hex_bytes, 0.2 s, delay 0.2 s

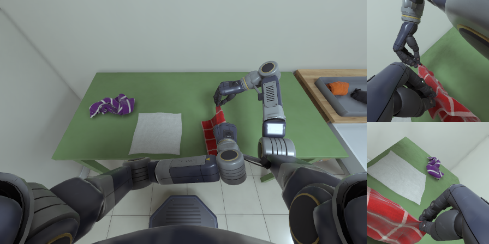R 173 524 459, -23 97 2, -97 -23 8, 0, tips 15 40 125, 22 51 126, 8 51 127, -13 47 122, -28 49 109. L 171 521 273, 6 95 31, -19 32 -93, 0, tips 14 -43 125, 21 -54 127, 4 -53 126, -13 -47 122, -28 -49 110. Base. Head 0 56. Camera 1490, 0 83 56, 100 0 0

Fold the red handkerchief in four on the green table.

7EF73784D80D808801FFF8008008008008008008008008008008008008008008008A68068827C880580CFFF800800800800800800800800800800800800800800800800800800800800
